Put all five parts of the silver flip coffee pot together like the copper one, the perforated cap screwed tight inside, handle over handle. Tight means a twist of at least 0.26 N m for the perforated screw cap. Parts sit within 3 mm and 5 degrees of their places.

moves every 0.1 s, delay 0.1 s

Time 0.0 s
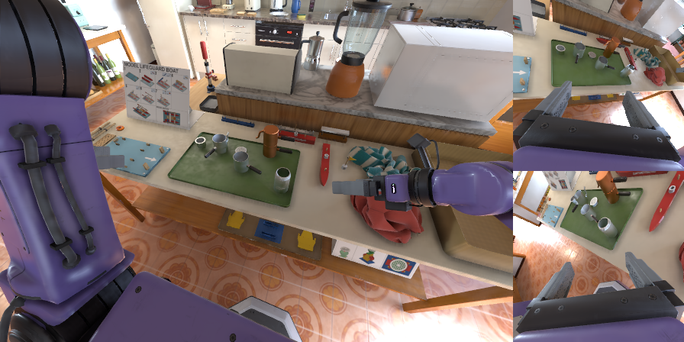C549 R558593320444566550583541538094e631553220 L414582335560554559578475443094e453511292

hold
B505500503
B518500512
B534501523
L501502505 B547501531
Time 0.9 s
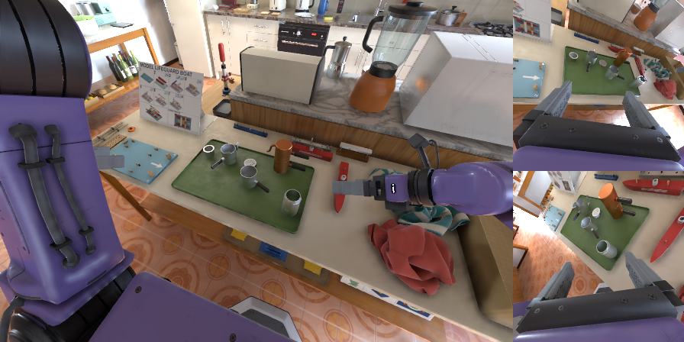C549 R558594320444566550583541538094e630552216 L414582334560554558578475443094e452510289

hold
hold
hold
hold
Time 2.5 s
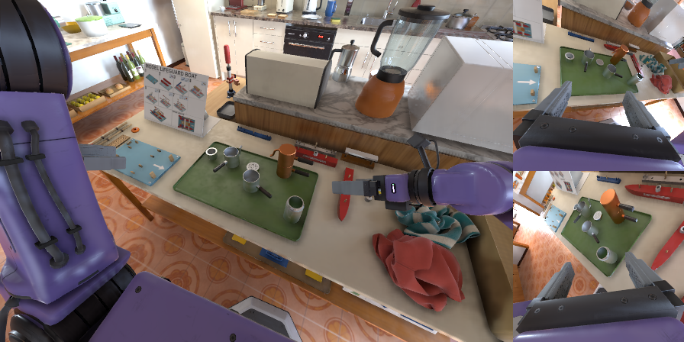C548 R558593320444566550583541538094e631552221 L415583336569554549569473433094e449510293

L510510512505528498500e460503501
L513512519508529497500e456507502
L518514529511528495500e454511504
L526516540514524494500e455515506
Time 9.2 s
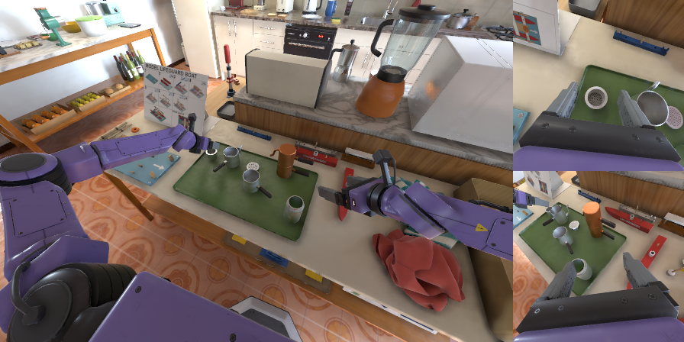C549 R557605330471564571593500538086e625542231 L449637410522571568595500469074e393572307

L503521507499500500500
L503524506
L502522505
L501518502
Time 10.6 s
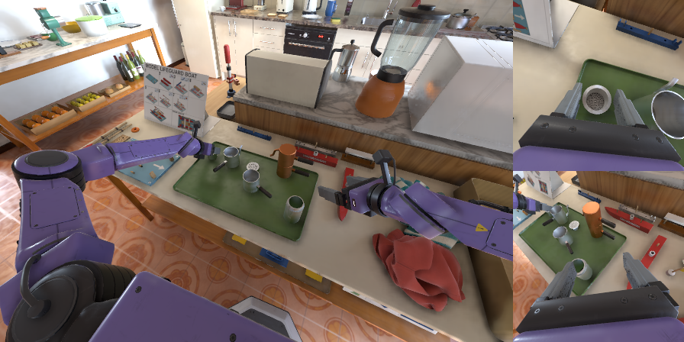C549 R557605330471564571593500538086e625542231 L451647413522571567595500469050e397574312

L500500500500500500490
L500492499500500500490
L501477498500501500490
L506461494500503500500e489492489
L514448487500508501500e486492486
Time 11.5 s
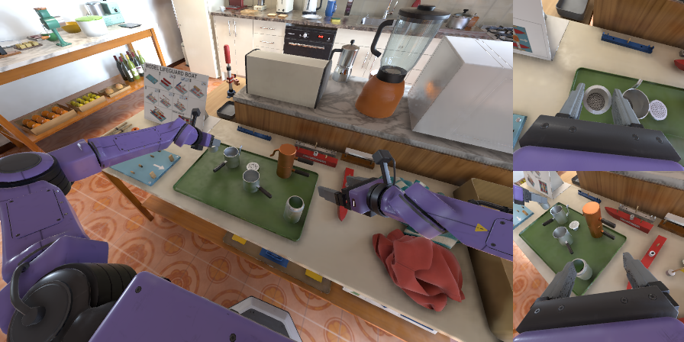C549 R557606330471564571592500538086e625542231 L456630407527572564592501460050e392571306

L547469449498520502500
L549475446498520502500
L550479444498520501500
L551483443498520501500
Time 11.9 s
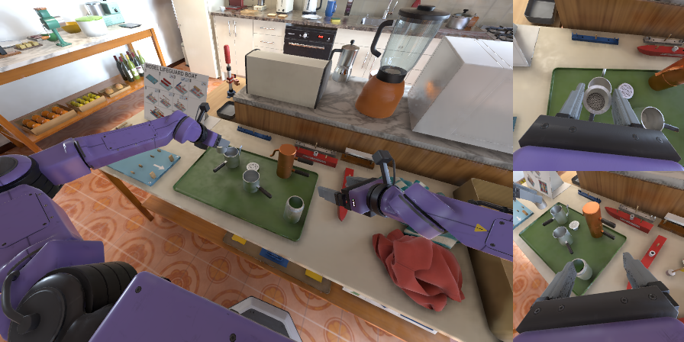C549 R557606330471564571592500538086e625542231 L472618390540573555580502440050e389569302

L551487442498520501500
L552489442499520501500
L552492442498520501500
L552494442498520501500
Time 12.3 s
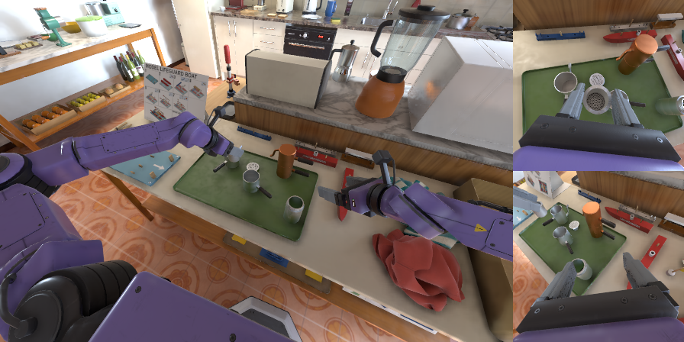C549 R557606330471564571593500538086e625542231 L486614375548575546568501427050e390567303

L552496442498520502500
L551498442498519502500
L552500443498519501500
L552502443498519501500
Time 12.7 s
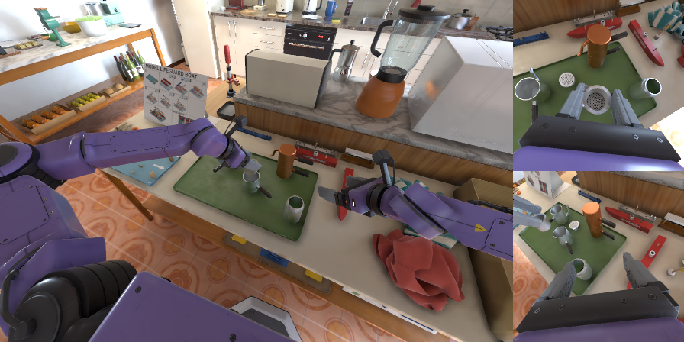C549 R557606330471564571593500538086e625542231 L504612355556576532549501413050e396563309

L552505446499519501500
L551508449499519501500
L547513459499516501500
L541516471499513500500
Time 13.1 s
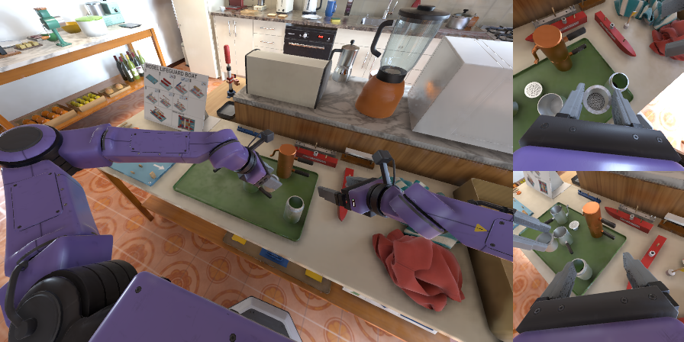C549 R557606330471564571593500538086e625542231 L518614340559578521533501405050e403560315

L531516483499508500500
hold
L508505497
hold
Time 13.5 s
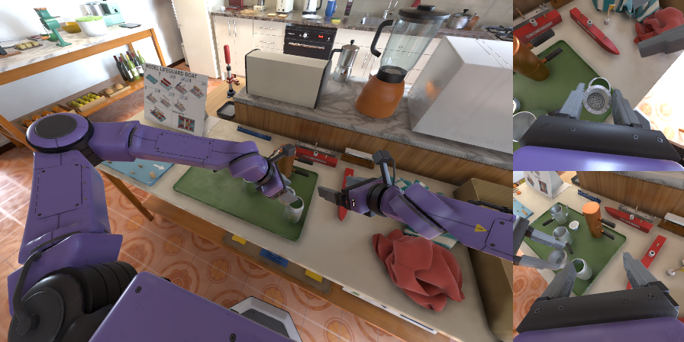C549 R557606330471564571593500538086e625542231 L529619332561578513522500402050e414559321

hold
hold
hold
hold
L506501500
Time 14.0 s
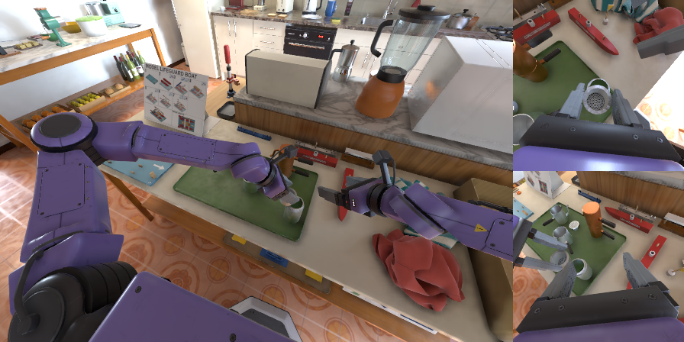C549 R557606330471564571593500538086e625542231 L530619332561578513521500402050e414559321

L512502500500501500500
L517503501
L519505501501501500500
L517506501e518505508
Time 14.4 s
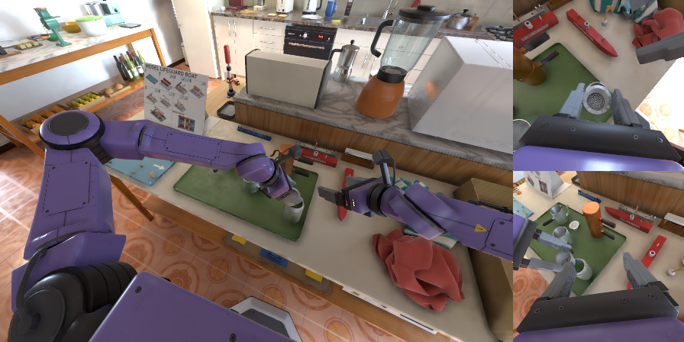C549 R557606330471564571593500538086e625542231 L533619333561578513521500402050e417559323

L514507500e515506507
L509507501e511506505
L506507500e507503503
L504506501
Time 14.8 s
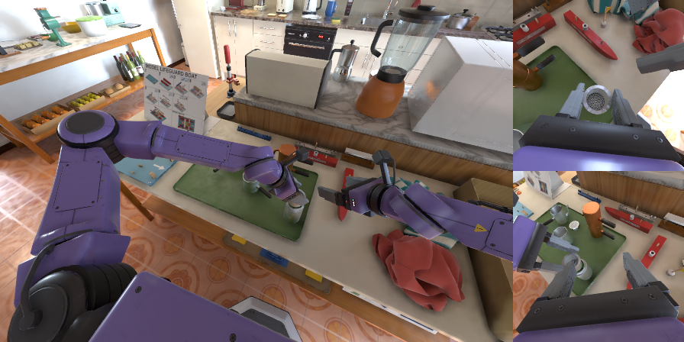C549 R557606330471564571593500538086e625542231 L538622333561578513520501402050e422560325

L502505501501500499500
L501504500501500496500
L499505500501500494500
L497508499501500492500
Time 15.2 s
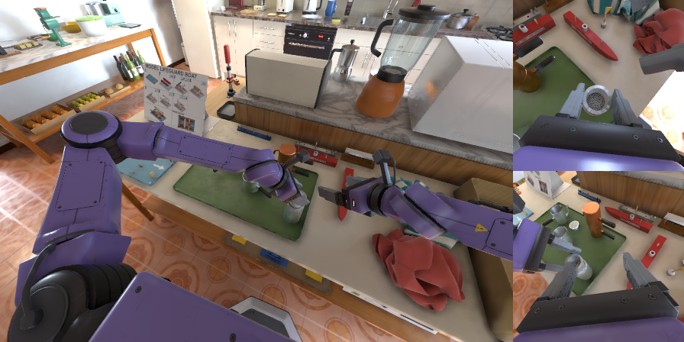C549 R557605330471564571593500538086e625542231 L538623333564576514520501402050e422561325

L497512499501500493500
L497515499501500495500
L499516500
L500513499
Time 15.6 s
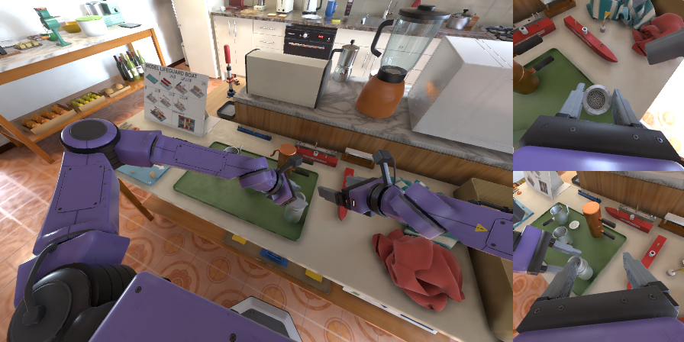C549 R557605330471564571593500538086e625542231 L538627333568572515520501402050e419565325

L500510499
L500506500
hold
hold
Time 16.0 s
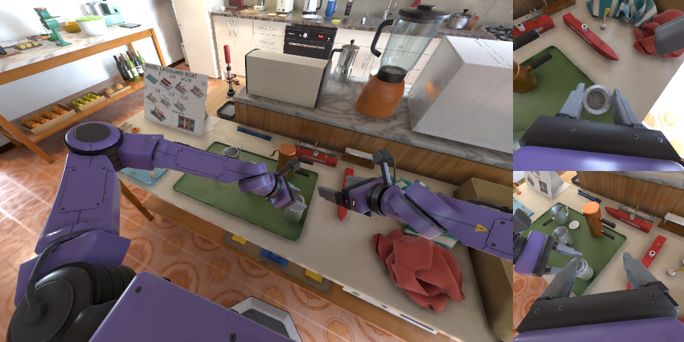C549 R557605330471564571593500538086e625542231 L538629333569571515520501402050e419566325

hold
L500501500500500500522
hold
hold
hold
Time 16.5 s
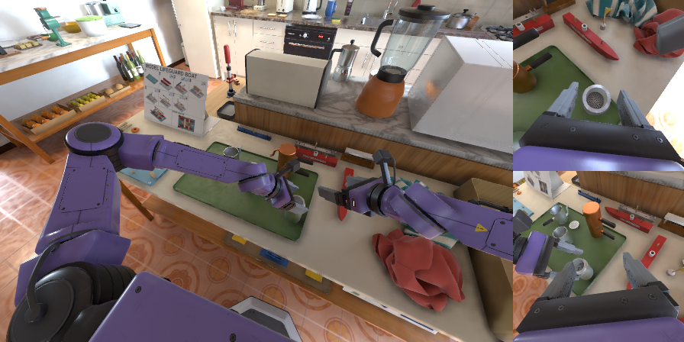C549 R557605330471564571593500538086e625542231 L538630333569571515520501402072e419567325

R497498503500500497500 L496493501
R493494510500499492500 L488482504
R485494515500497487500 L479475513499497503500
R476497518501496482500 L470474527496494507500
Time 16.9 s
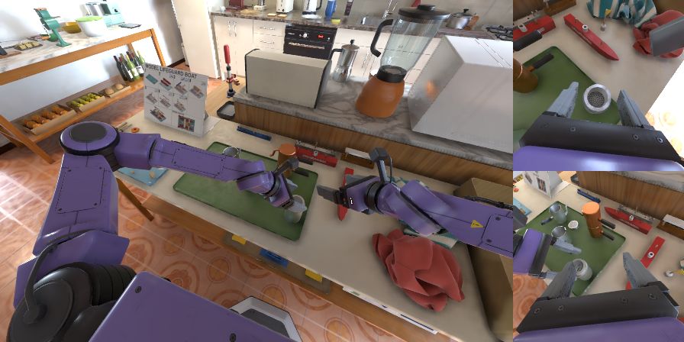C548 R556605331473566570592496538086e624541233 L535627333568571515521501402072e418566324

R470505514505497480500 L466480540494491512500
R468514508511500482500 L465489549492490515500
R469522500516503488500 L466498554491488517500
R470526494520506496500 L467505556490488518500
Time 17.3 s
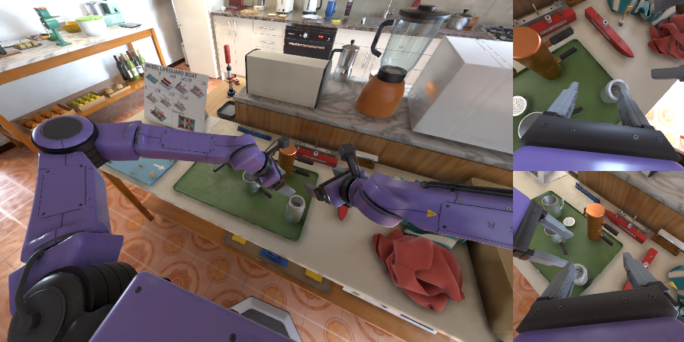C549 R547608335487565575588473539086e613533248 L524621348556581516531497405072e414559321

R472527489521508504500 L468510557490487519500
R475528485520511510500 L469514557490487519500
R478529482518512513500 L469518556490487519500
R481531480516514515500 L470521555491487518500
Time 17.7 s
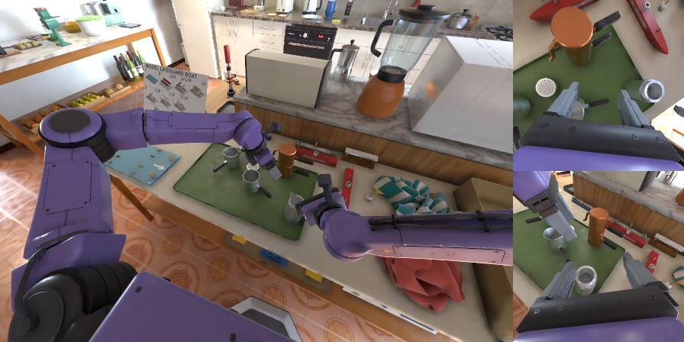C549 R539617331493547588593472523086e607541262 L514625365536592513545495411072e420557323

R484533479515515515500 L470524553491487518500
R487534478513516515500 L471528552491487518500
R489534478512517515500 L473531549492487518500
R492534478510517515500 L475535544492487518500
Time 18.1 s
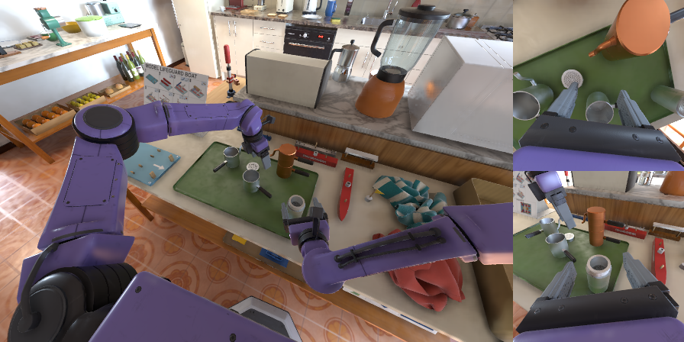C549 R534627325502533594599485503086e595552276 L505633382517598506557495418072e433559328

R495533481508515513500 L479536534493489516500
R497531486506512511500 L485536524495492512500
R499525491504508507500 L491529514497495508500
R500516495503505504500 L495519507
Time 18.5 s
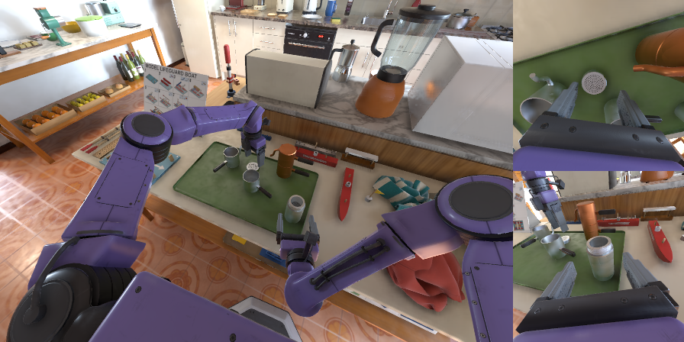C549 R533636320511527596599498490086e584560283 L500643390503600500565498424072e444564330

hold
hold
L500501500
hold
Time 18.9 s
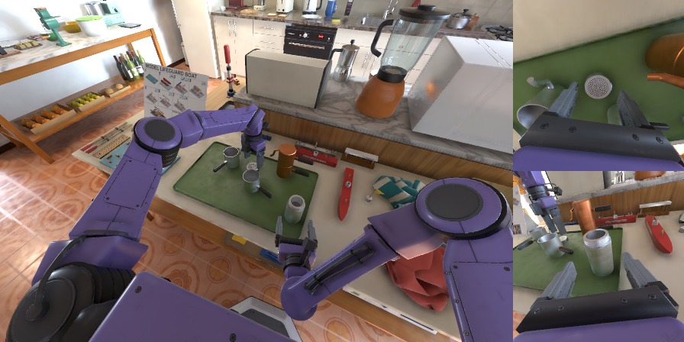C549 R533639319513525596599500486086e580563285 L499646392500600499567499425072e447567330

hold
hold
R501504508e502501500 L499507499
R503507516 L498515499501499500500
R505512525 L498521498
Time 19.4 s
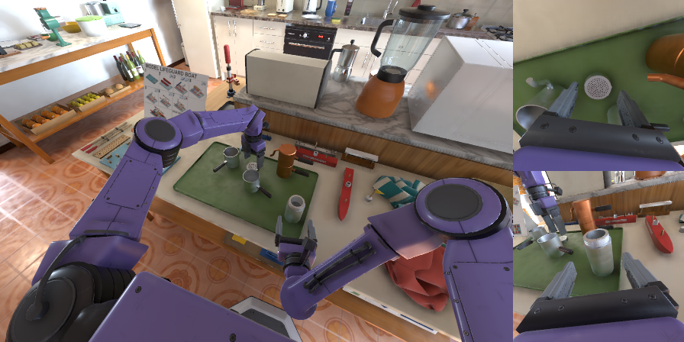C548 R533640320513526596599500487086e580564285 L499647392500600500567499425072e447567330

R506514530499500500500 L498524499
R507514532 L499521499
R506512530 L499518499500500501500
R505509526
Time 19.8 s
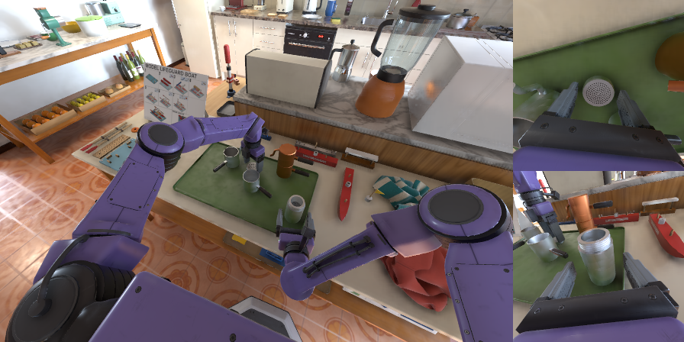C549 R535644331513526596599500486086e584568284 L498655391500600500567500426072e448571330

R504507521 L500506500
R503504514
hold
hold
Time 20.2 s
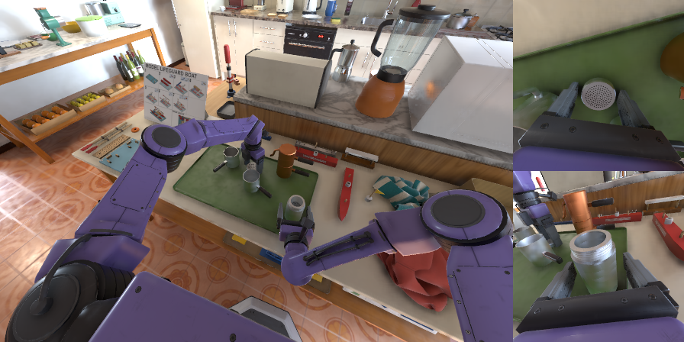C549 R536646336513526596599500486086e586570284 L498656391500600500567500426072e448572330

hold
hold
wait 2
R500500500500500500460 L500500500500500500460
R500500500500500500460 L500500500500500500460
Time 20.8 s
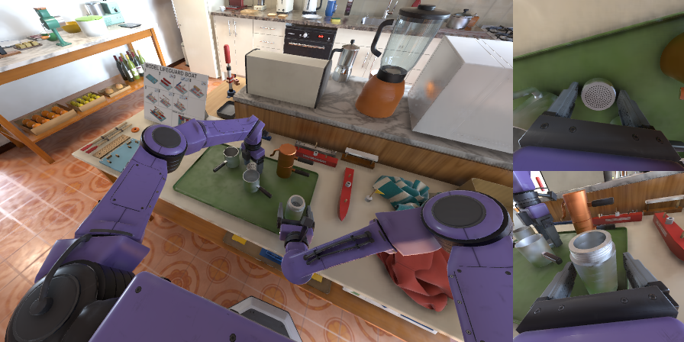C549 R536646336513526596599500486085e586570284 L498656391500600500567500426072e448572331

R500500500500500500460 L500500500500500500460
R500500500500500500490 L500500499500500500490
R500500500500500500490 L500492499500500500490
R500500500500500500490 L500478498500499500490
L503461495500496500500
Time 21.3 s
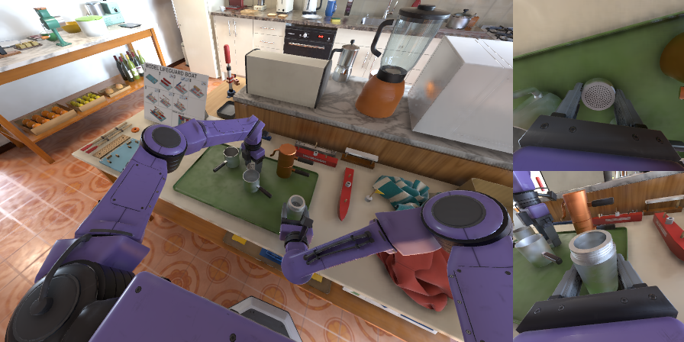C549 R536646336513526596599500486060e586570284 L498655391500600500567500426057e448571330

L506448489500492500500
L511442480500487500500
L517443471500482500500
L523447462499480500500
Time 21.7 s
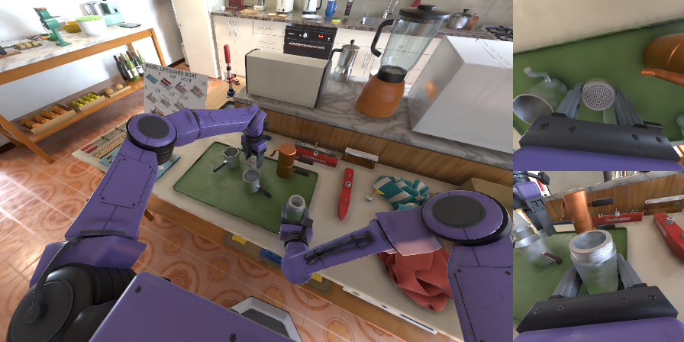C549 R536646336513526596599500486060e586570284 L500642389500600501572501431057e445563330

L527454454499478500500
L530461448499478500500
L532467444499478500500
L533473442499478500500
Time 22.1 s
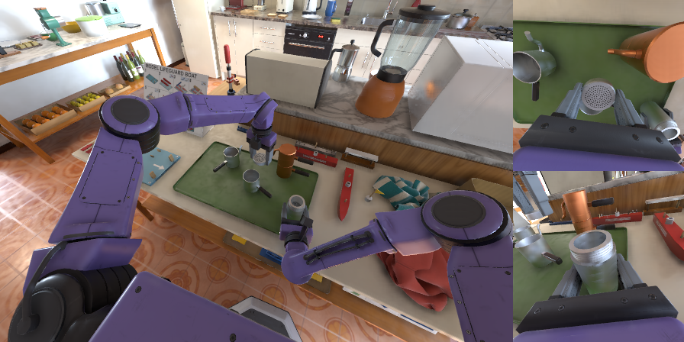C548 R536646336513526596599500486060e586570284 L509626374500600501587501451057e441551327

L535477440499478500500
L535482439500478500500
L536486439500478500500
L536492438499478500500
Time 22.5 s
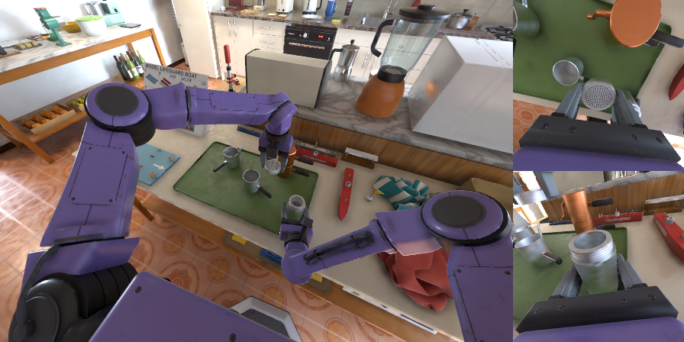C549 R536646336513526596599500486060e586570284 L518619358500600501595500470057e443546325

L536496438499478500500
L535505441499478500500
L532515446500479500500
L525525456500482500500
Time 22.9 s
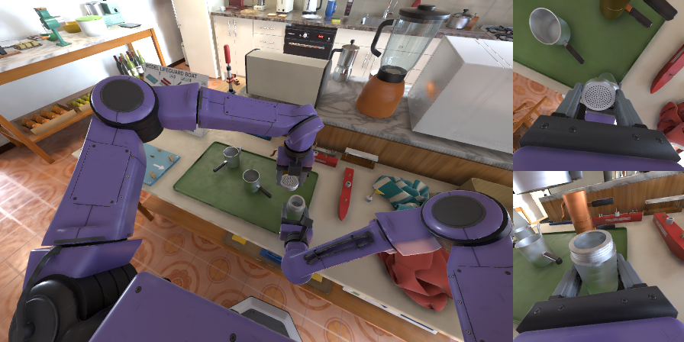C548 R536646336513526596599500486060e586570284 L529618339499600501600501494057e449544324

L517531470500486499500
L509528483500491499500
L504519492
hold
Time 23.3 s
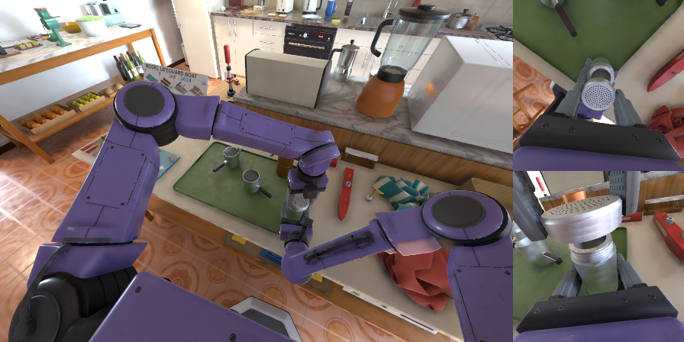C549 R536646336513526596599500486060e586570284 L536627327500600501599500512057e456547325

hold
hold
hold
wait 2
L499500507499500500500
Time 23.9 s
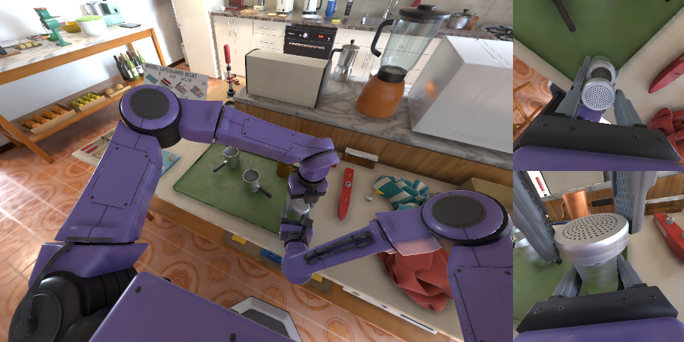C549 R536646336513526596599500486060e586570284 L536628327500600501599500512057e456548325

L498502513
L497504518
L497506518
L498507513
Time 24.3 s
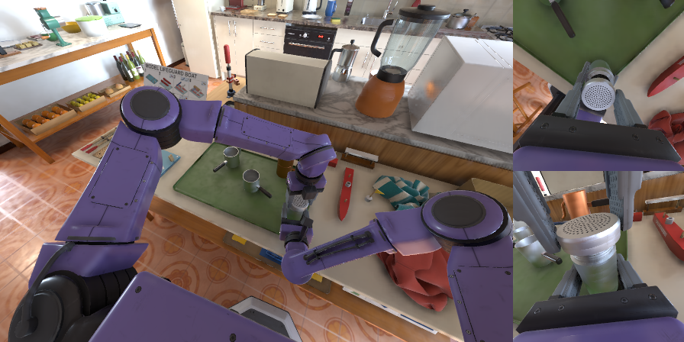C549 R536646336513526596599500486060e586570284 L536629330500600500599500512057e456548325

L499507507
L500507503
L500506501
L500506500
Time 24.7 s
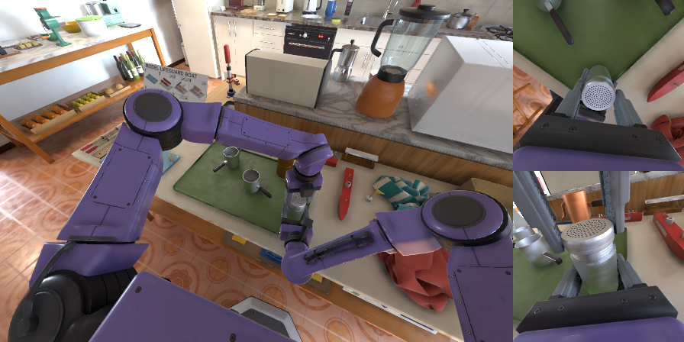C549 R536646336513526596599500486060e586570284 L536631333500600500599500512057e456550326

L500505500500504500500
L500504500500523500500
R500500500500500500490 L500502499500545500500
R500500500500500500490 L500502499500564500500
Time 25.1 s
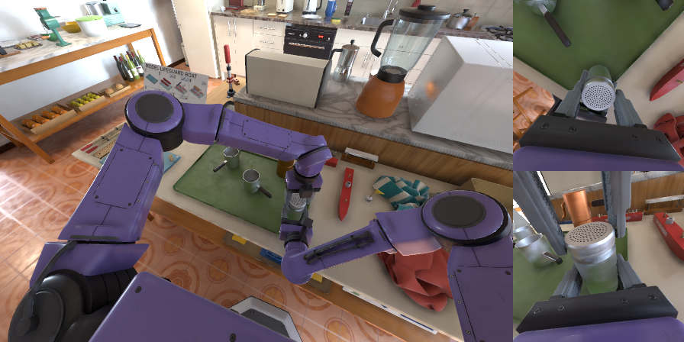C548 R536646336513526596599500486059e587570284 L536632333500600500600500501057e456551326

R500500500500500500490 L500502499500573500500
L500502499499576500500
L500502499499577500500
L500502499499577500500
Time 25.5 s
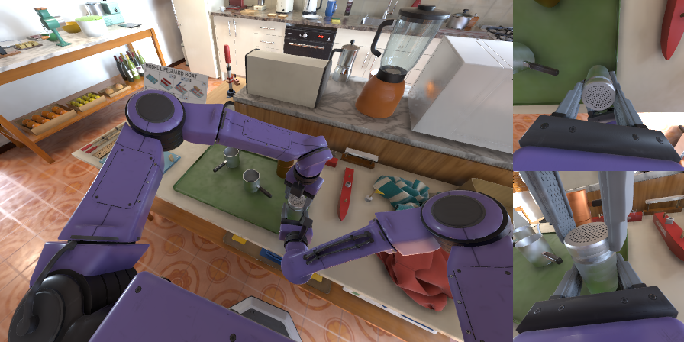C548 R536646336513527595599500486059e586570284 L536632333500600500566500425057e457550326

L500502498499578500500
L500502498499578500500
L500502498499578500500
L500502498499578500500
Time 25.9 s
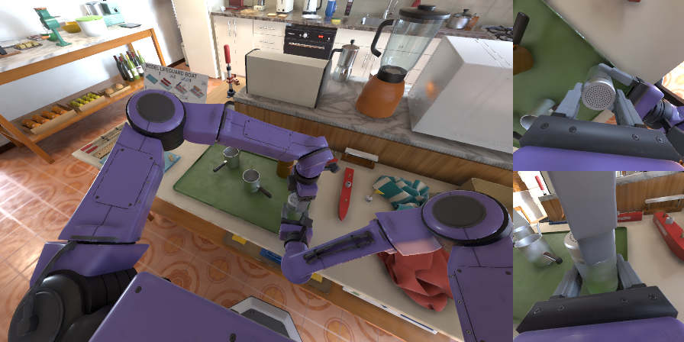C549 R536646336513527595599500486059e587570284 L536632333499600501489501401057e457550326

L500502498498578500500
L499502499498578500500
L499502499498577500500
L499502499499577500500
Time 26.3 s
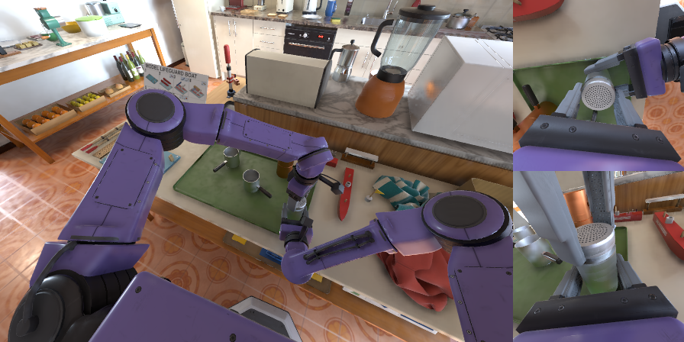C548 R536646336513527595599500486059e587570284 L536633333500600501425500433057e457550326

L499502499499577500500
L499502499499578500500
L499502499499574501500
L499502499499555501500
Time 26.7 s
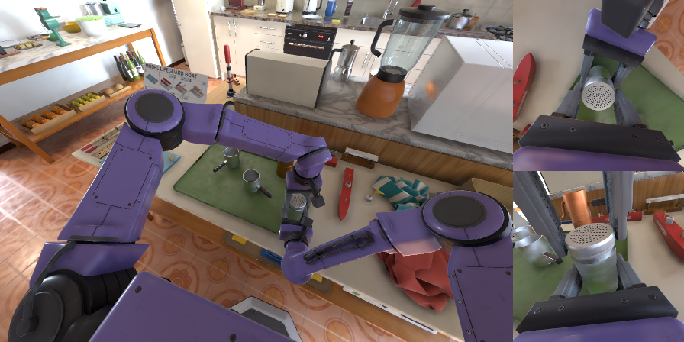C548 R536646336513527595599500486059e587570284 L536633333500600500400500510057e456550326

hold
L499502499500514500500
hold
hold
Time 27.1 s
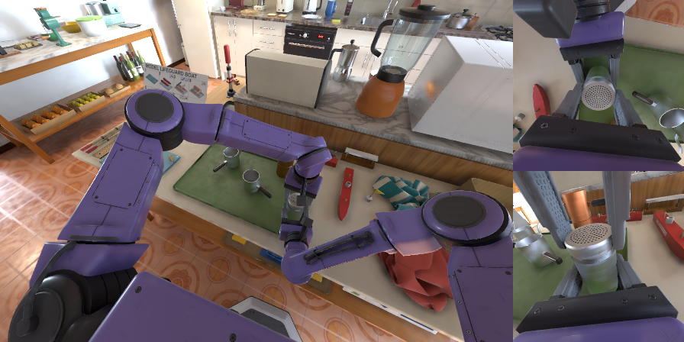C548 R536646336513527595599500486059e587570284 L536633333500600500411500545057e456550326

hold
L500502499499501501510
hold
L500501500
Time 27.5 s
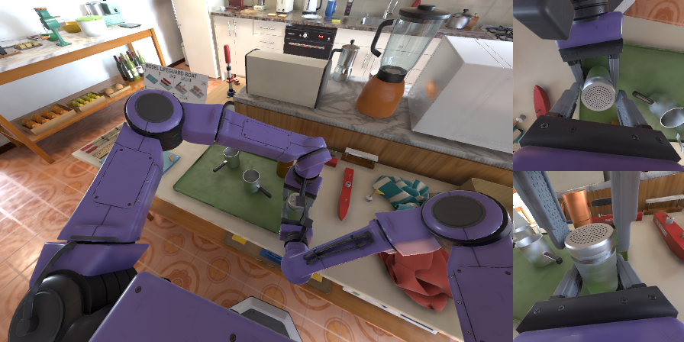C549 R536646336513527596599500486059e586570284 L536633332500600500411500546067e457550326

L500500500500500500500
L500500500500496500500
L500500500500477500500
L500499500500454500500
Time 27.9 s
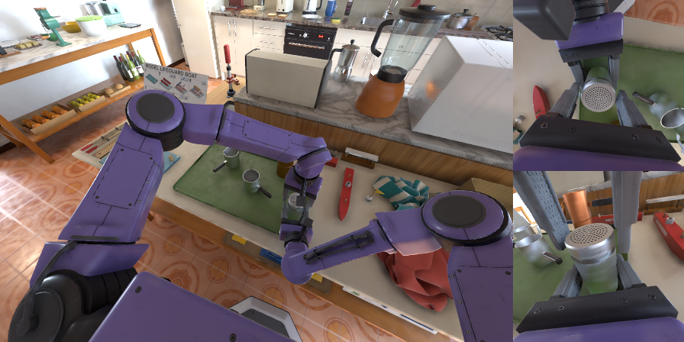C549 R536646336513526596599500486059e586570284 L536633332500600499409500541067e457550326

L500499500500436500500e501497499
L500499500500428500500
L501500500500425501500
L501499500500424501500
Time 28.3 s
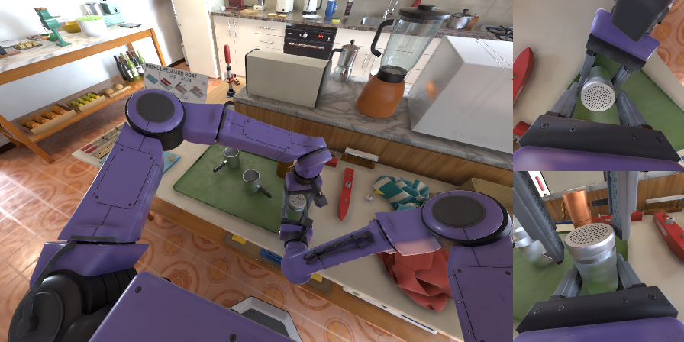C549 R536646336513527596599500486059e586570284 L536633332500600499402500481067e457550326

L501499500500423501500
L500499500501423500500
L500500500501423500500
L499500501501423500500
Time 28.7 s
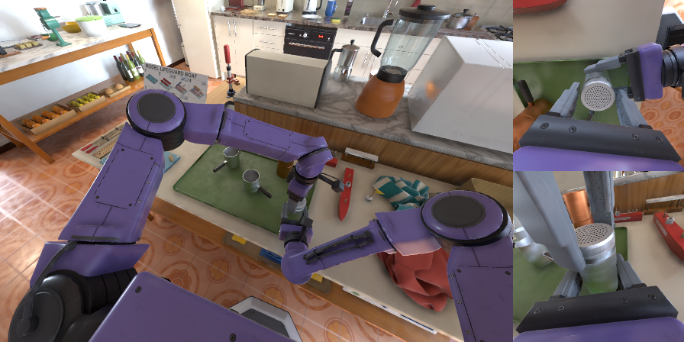C549 R536646336513527596599500486059e586570284 L536633332500600499448499415067e457550326

L500500501500423500500
L500499501500423500500
L500499500500423500500
L500500500500423500500
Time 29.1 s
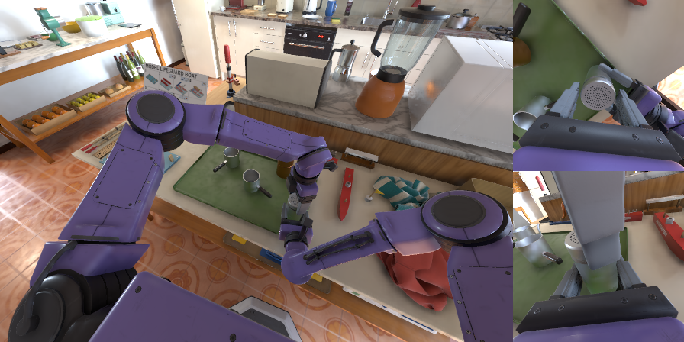C549 R536646336513527596599500486059e586570284 L536633333500600499528499404067e457551326

L499500500500423501500
L500500500500423501500
L500499500500423501500
L500499499500423500500e500498499
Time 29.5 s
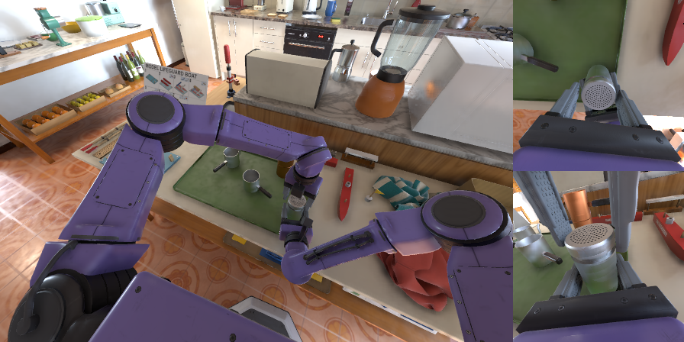C549 R536646336513527596599500486059e586570284 L536633333500600499594500466067e456551326

L500499499500423500500
L500499499500423500500
L500500500500423501500
L500500500500427501500
